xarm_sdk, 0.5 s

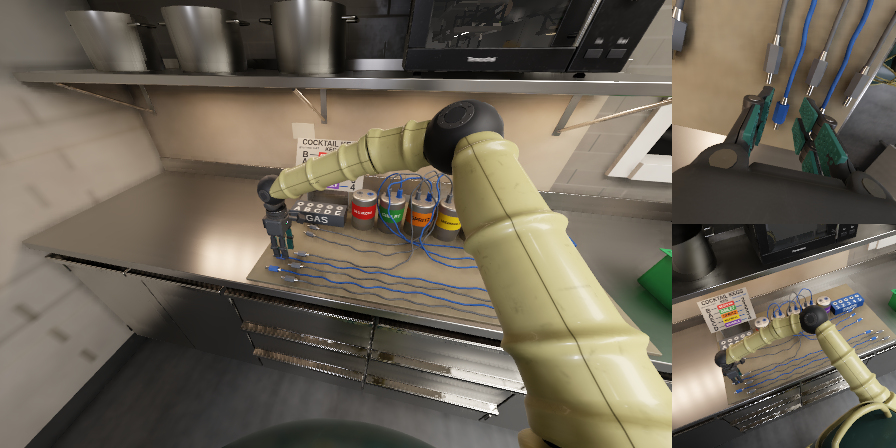R 690 269 64, 0 0 -100, -100 9 0, 36. Base. Camera 137 11 603, 80 10 -60, 13 -99 0
arm.set_servo_cartesian([689.6, 268.8, 64.4, -180.0, 0.0, -95.2])
arm.set_gripper_position(275)
base.move(0.0, 0.0, 0.0)

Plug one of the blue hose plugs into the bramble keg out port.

arm.set_servo_cartesian([690.0, 267.1, 64.2, -180.0, 0.0, -95.1])
